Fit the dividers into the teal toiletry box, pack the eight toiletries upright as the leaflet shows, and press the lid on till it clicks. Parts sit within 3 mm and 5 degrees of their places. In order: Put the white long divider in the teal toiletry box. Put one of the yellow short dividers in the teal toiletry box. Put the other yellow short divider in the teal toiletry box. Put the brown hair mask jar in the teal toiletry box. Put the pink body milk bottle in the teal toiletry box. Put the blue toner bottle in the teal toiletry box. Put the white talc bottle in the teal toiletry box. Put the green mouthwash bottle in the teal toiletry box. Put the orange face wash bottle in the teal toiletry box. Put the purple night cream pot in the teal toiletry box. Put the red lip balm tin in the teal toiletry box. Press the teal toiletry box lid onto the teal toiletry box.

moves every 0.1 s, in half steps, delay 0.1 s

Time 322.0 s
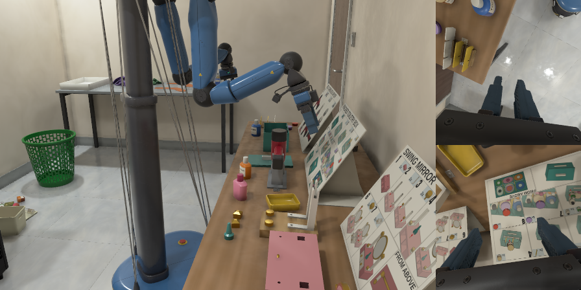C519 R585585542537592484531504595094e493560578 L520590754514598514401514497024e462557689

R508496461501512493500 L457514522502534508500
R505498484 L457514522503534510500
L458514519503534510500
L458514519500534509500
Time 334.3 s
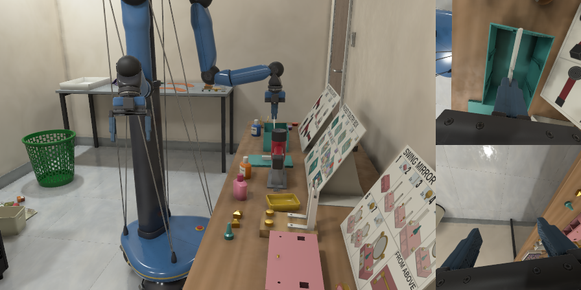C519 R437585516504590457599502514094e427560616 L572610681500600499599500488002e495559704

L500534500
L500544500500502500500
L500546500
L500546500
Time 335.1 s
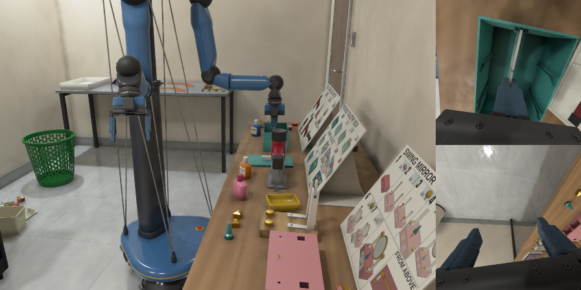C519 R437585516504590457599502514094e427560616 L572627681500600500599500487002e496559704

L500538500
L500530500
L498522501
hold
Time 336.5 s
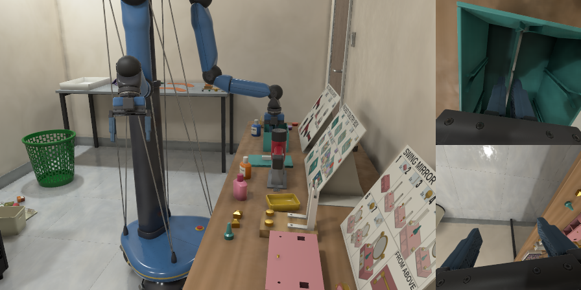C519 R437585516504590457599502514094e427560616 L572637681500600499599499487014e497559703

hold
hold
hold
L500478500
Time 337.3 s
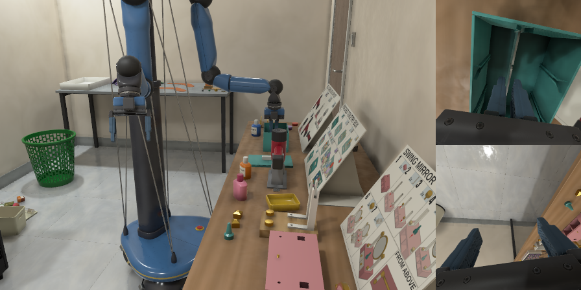C519 R437585516504590457599502514094e427560616 L572629681501600499599499487014e495559704

L500434504500500500500
L501438522
L501444547501500497500
L505464578502500495500
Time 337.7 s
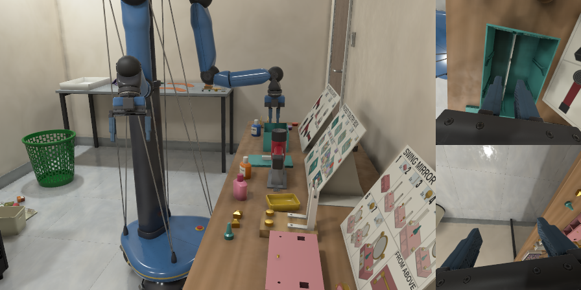C519 R437585516504590457599502514094e427560616 L572613684501600500599499487024e494559705

L506484600502502492500
L506496609502502492500
L505500612503502494500
L507502611503502496500
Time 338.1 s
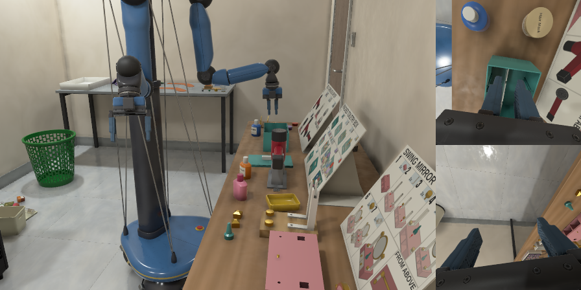C519 R437585516504590457599502514094e427560616 L573609703506600500599494486024e490560707

L506504609503502496500
L507504611
L507504611503502501500
L507506611502502503500
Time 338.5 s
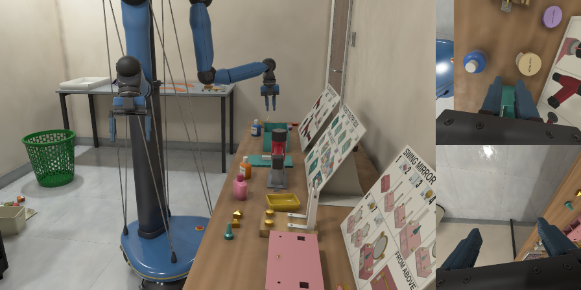C519 R437585516504590457599502514094e427560616 L574609727509600501598492485024e492560708

L507508611501502506500
L505508612501502506500
L506512609499500507500
L506522600499500507500
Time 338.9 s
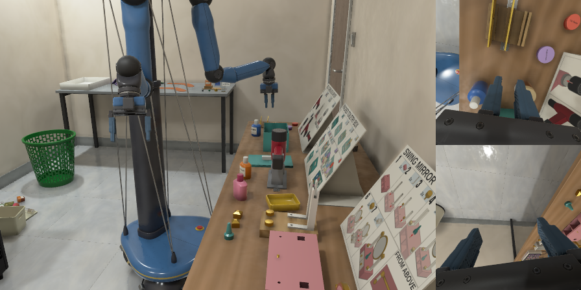C519 R437585516504590457599502514094e427560616 L575611751505600500598495483024e501558715

L504530585501502506500
L503538554500502504500
L502540524
L499526507503500501500
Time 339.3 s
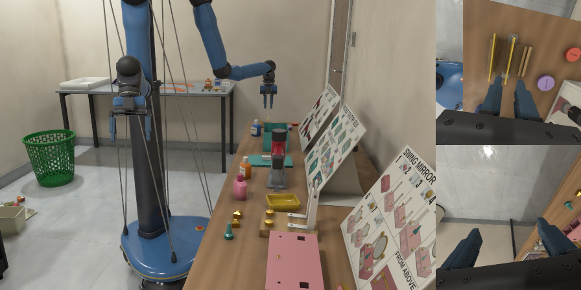C519 R437585516504590457599502514094e427560616 L576617768500600499598499483024e510555724

hold
hold
hold
L502514499
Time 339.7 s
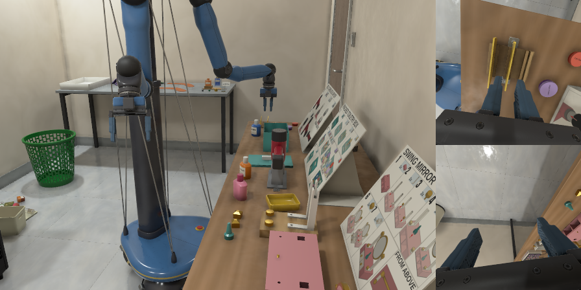C519 R437585516504590457599502514094e427560616 L576621769500600500598500483024e510555724

L502530499
L500542500
L500544500
L500542500
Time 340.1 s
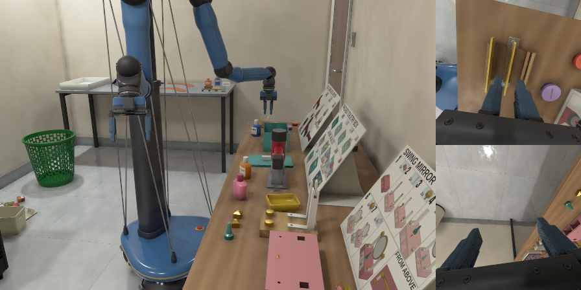C519 R437585516504590457599502514094e427560616 L576626769500600500598500483024e511554725

L500534500
L500526500
L500518500
L500508500
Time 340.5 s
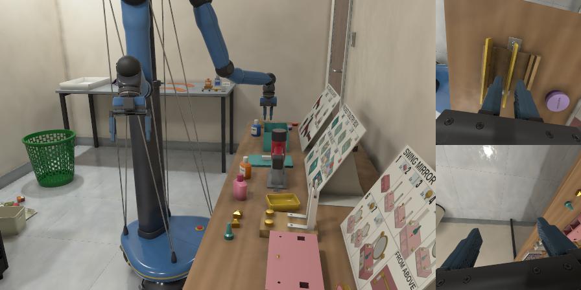C519 R437585516504590457599502514094e427560616 L576634769500600500598500483024e513553726

hold
L500500500
L500500500500500500476
hold
hold
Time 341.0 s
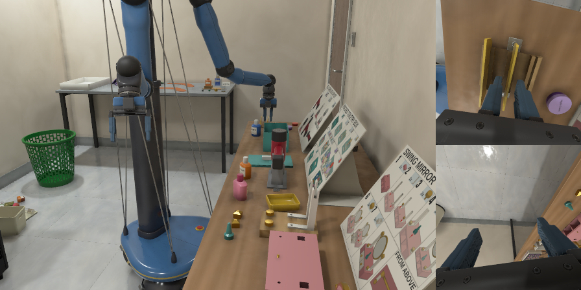C519 R437585516504590457599502514094e427560616 L576636769500600500598500483024e513553726

hold
hold
hold
hold
hold
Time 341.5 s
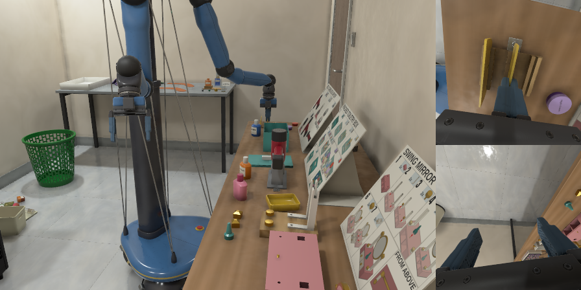C519 R437585516504590457599502514094e427560616 L576636769500600500598500483002e513553726

L500480500
L499458498
L501442493499496498500
L500436484499490498500
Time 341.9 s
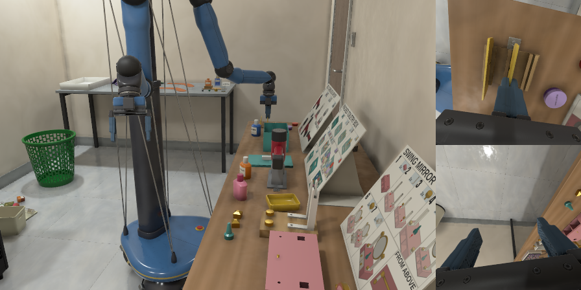C519 R437585516504590457599502514094e427560616 L576630769500600500599500483002e512554725

L499446466500480496500
L501460449502472492500
L501472440501468490500
L500478438499466489500
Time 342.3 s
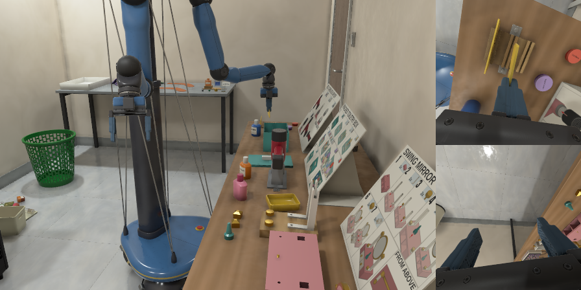C519 R437585516504590457599502514094e427560616 L577618759506600502600494503002e504557718

L502482439499464489500
L503484441498464492500
L501486440498466492500
L501486440495466491500
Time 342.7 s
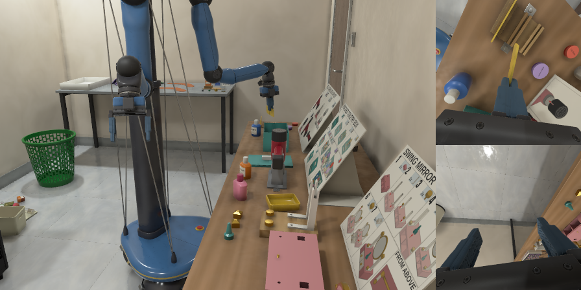C519 R437585516504590457599502514094e427560616 L577615747512599504596488526002e498559713

L501484440495466491500
L501484437494466494500
L501486437494466497500
L501486440493466499500
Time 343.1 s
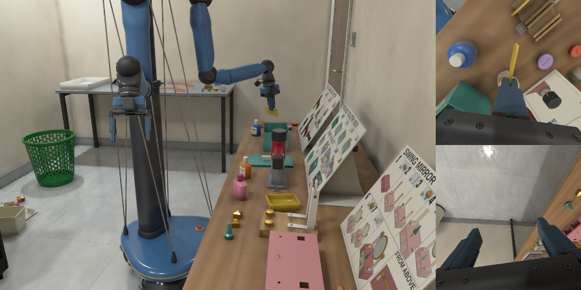C519 R437585516504590457599502514094e427560616 L577611733516599504585484551002e492560709

L501486440493466499500
L502484439494466501500
L502484439492466502500
L500486438491464505500
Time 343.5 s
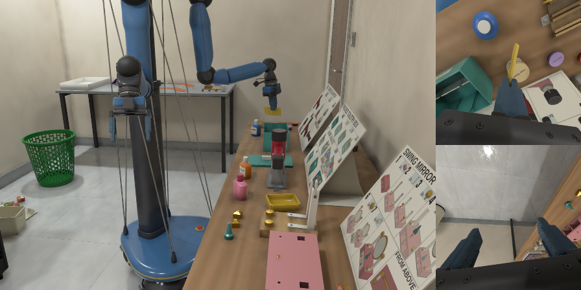C519 R437585516504590457599502514094e427560616 L578608720515599504569487572002e490560708

L501486440492464507500
L501486440494466506500
L501486440494466506500
L501488440493466508500
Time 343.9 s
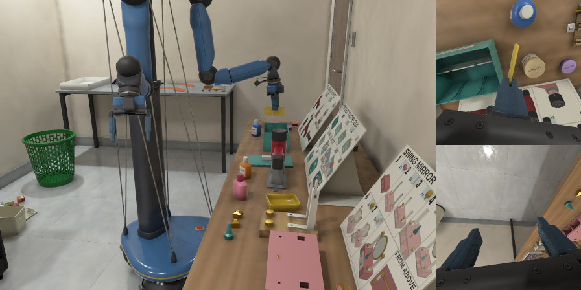C519 R437585516504590457599502514094e427560616 L578605705509600502544494589002e493560707

L501490440494466510500
L501494440496466509500
L501502444498470508500
L501514453497474506500
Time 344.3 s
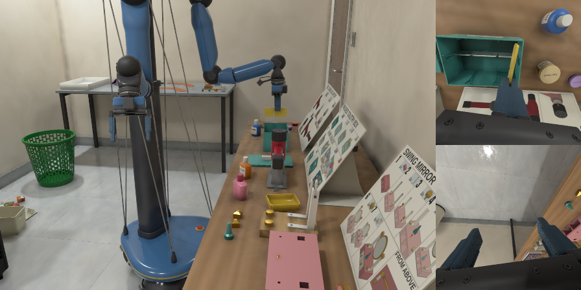C519 R437585516504590457599502514094e427560616 L578603693503600501523498597002e498559705

L501528469497482504500
L499536487499492503500
L499524498498498501500
hold
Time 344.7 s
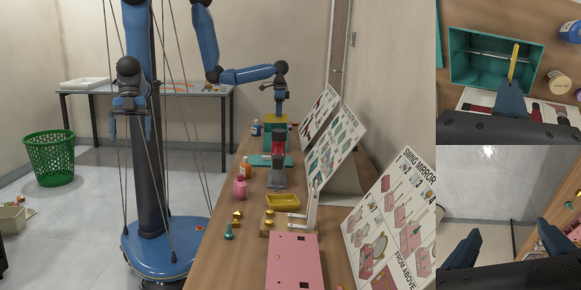C519 R437585516504590457599502514094e427560616 L578610687499600501513500599002e500559704

L500500500
hold
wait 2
L499516498
L497536499
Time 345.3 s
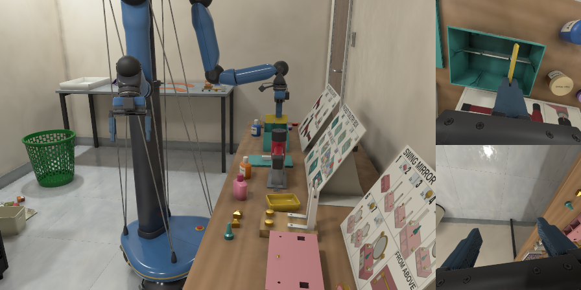C519 R437585516504590457599502514094e427560616 L578610687500600500513500599002e500559704

L497544499502500499500
L500544500
L500546500
L500546500
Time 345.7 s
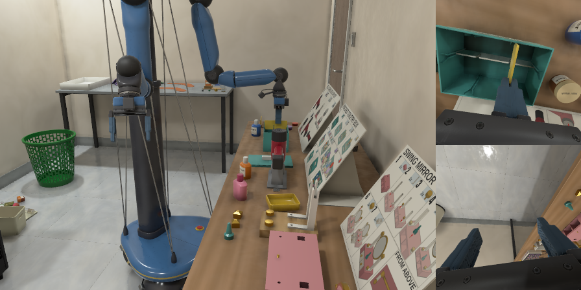C519 R437585516504590457599502514094e427560616 L578619687500600501513499599002e500559704

L500546500
L500544500
L500542500
L500538500
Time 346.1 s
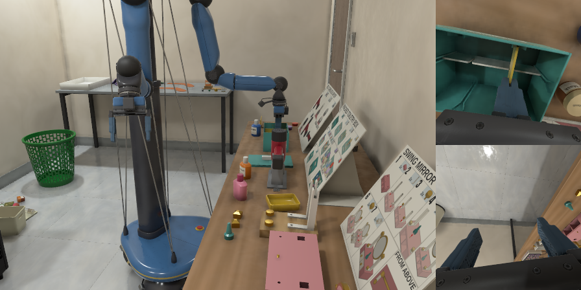C519 R437585516504590457599502514094e427560616 L578629687500600501513499599002e501558704

L500530500
L500520500
L500510500
hold
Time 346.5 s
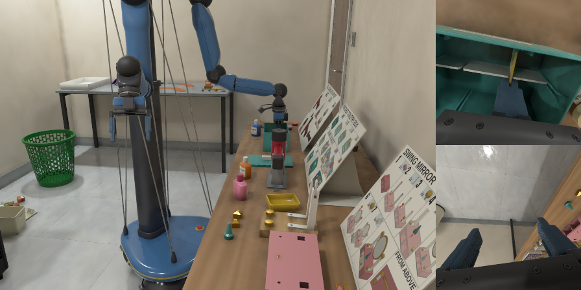C519 R437585516504590457599502514094e427560616 L578636687500600501513499599002e502558703

hold
hold
L500502500500500500512
hold
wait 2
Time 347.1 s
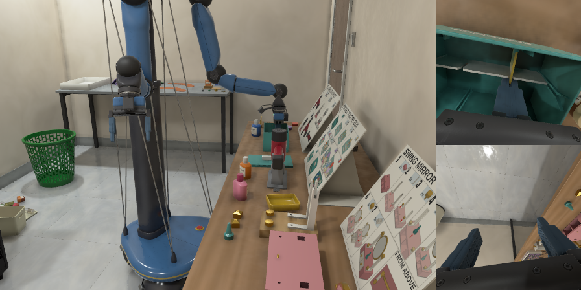C519 R437585516504590457599502514094e427560616 L578636687500600501513499599002e502558703

hold
hold
hold
L498500501
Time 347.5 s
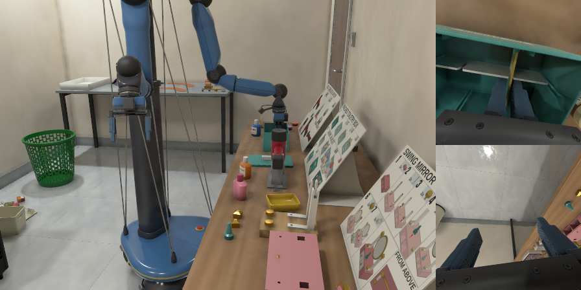C519 R437585516504590457599502514094e427560616 L578637687500600501513499599014e502558703

hold
hold
hold
L500478500
L500456500
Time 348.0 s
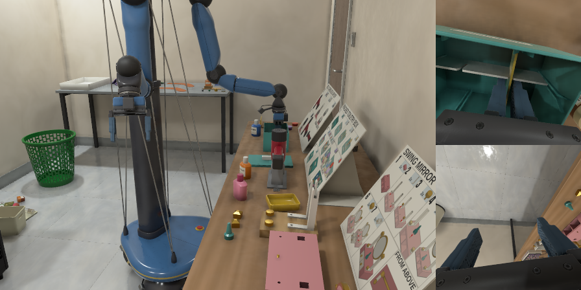C519 R437585516504590457599502514094e427560616 L578637687500600501513499599014e502558703

L500442500
L500436500500500500510
L500434500
L499434503
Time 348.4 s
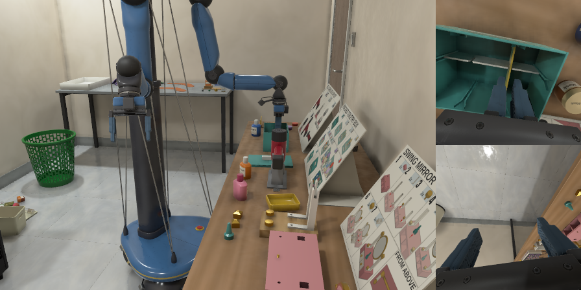C519 R437585516504590457599502514094e427560616 L578625687500600501513499599014e500559704

L497438515500508500500
L495444532501518497500
L493462550503528494500
L491482562504534491500
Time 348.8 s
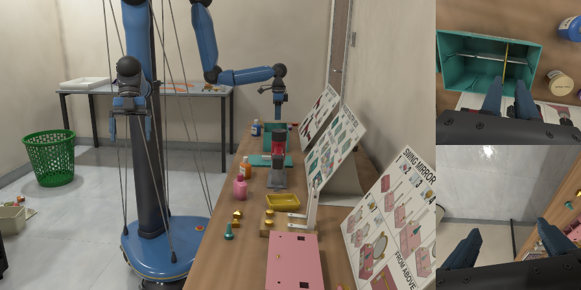C519 R437585516504590457599502514094e427560616 L577611691502600501519499598024e498559705

L492496567504536491500
L491498565504536491500
L492500564505536493500
L492502567508536493500
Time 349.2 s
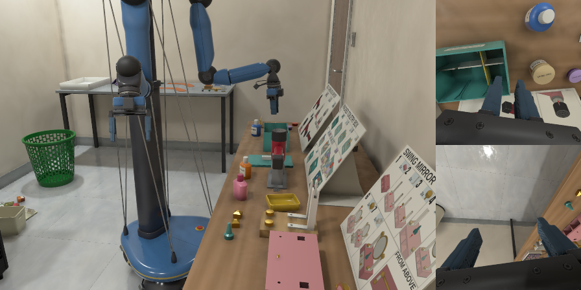C519 R437585516504590457599502514094e427560616 L575609706510599502547494588024e490560707

L492502567508536493500
L491502565508536493500
L492502567507536496500
L490502568509536500500
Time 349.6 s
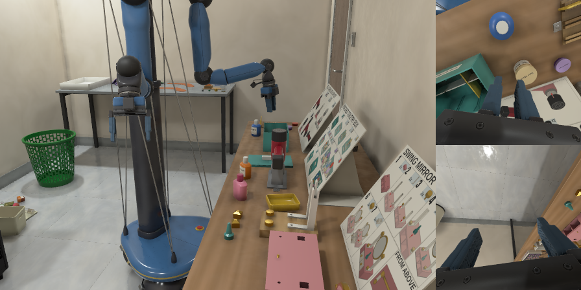C519 R437585516504590457599502514094e427560616 L573609721515599503569487571024e486560707

L492502567509536500500
L492502567508536502500
L492502567507538505500
L489502566506538506500
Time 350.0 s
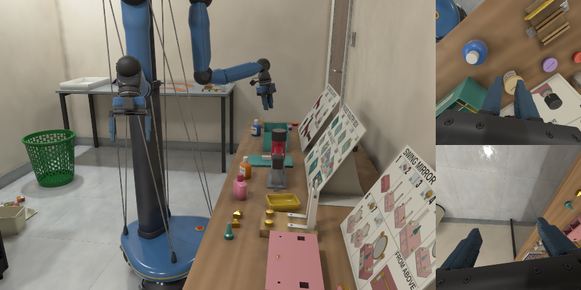C519 R437585516504590457599502514094e427560616 L572610734516599504584484552024e487560707

L490502568504536507500
L492504567503536510500
L491504565503536510500
L491504565503536510500
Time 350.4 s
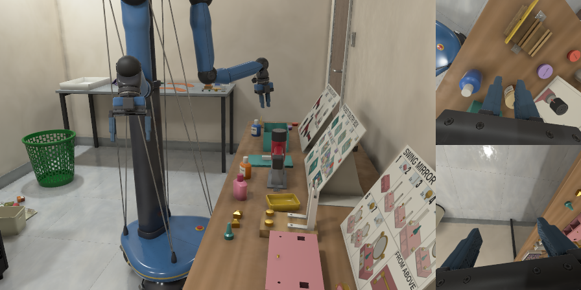C519 R437585516504590457599502514094e427560616 L569610749511599503596488525024e492560711

L491506565501536511500
L490510563499534510500
L492518559499532510500
L493526552500530509500
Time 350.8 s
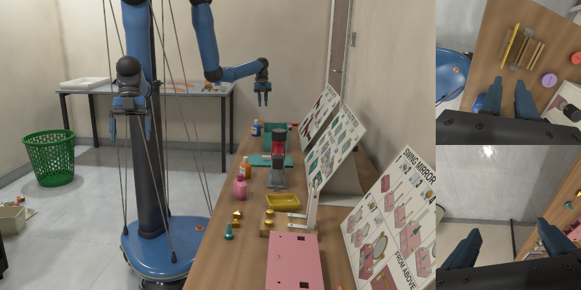C519 R437585516504590457599502514094e427560616 L567613765504600500600496495024e501558719

L494536533500520504500
L497540515501508502500
L500526504
hold
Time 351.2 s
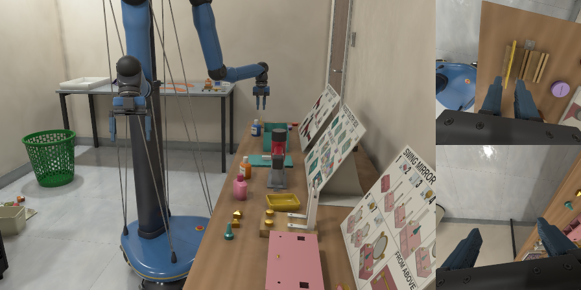C519 R437585516504590457599502514094e427560616 L566620771500600500599500483024e504557722

L499500498500500500500
hold
L500502500
L500520500
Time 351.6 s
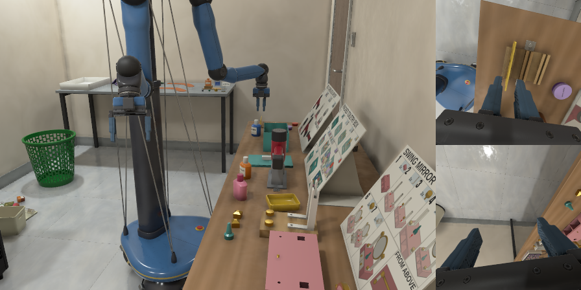C519 R437585516504590457599502514094e427560616 L566621771500600500599500483024e504557722

L502542499
L502554499
L502552499500502500500
L500542500
